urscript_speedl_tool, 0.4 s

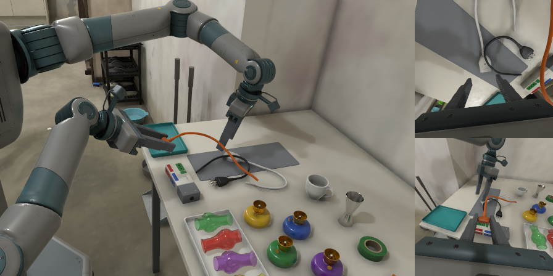R -71 508 802, 69 51 52, 54 11 -83, 34. L 105 589 963, -25 96 12, -42 0 -91, 72. Camera 648, 4 52 85, 100 -8 0

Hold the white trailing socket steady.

speedl(in_tool([0.000, 0.000, 0.000, 0.00, 0.00, 0.00]), a=5) # right
rq_move(255) # right
speedl(in_tool([-0.019, -0.008, 0.044, 0.01, 0.01, -0.02]), a=5) # left
rq_move(112) # left
